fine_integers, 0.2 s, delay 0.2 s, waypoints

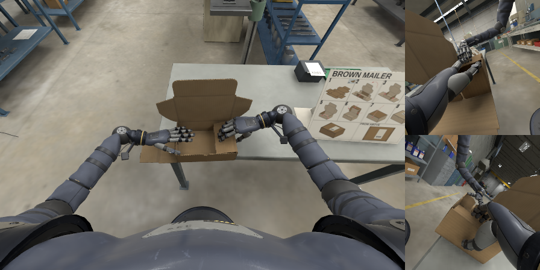R 448 -113 859, -8 50 -86, -15 85 51, 68, tips 16 8 125, 21 90 126, 4 92 126, -12 84 122, -28 82 109. L 413 112 822, -17 -58 -80, -24 81 -53, 48, tips 69 -88 87, 34 -146 93, 5 -156 99, -23 -148 94, -50 -124 82. Base. Head 0 59. Camera 117 0 1440, 52 0 -85, 0 -100 0
44791,-11349,85884,2534,-29808,-8146,6817,1556,787,12485,2108,9021,12552,406,9188,12578,-1207,8351,12162,-2751,8243,10930,41258,11250,82178,2672,-27620,8590,4818,6902,-8762,8672,3409,-14567,9310,528,-15593,9928,-2304,-14766,9372,-4964,-12386,8163,0,0,0,14,10227

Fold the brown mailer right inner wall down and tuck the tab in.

44812,-11376,85206,2541,-30149,-6830,6127,1557,1239,12484,2112,8622,12552,406,9074,12499,-1214,8586,12164,-2754,8767,10905,41153,11236,81538,2692,-27431,8441,5118,6912,-8397,9023,3355,-14526,9383,520,-15718,9811,-2317,-14806,9408,-4922,-12152,8461,19,-5,0,-1,10225
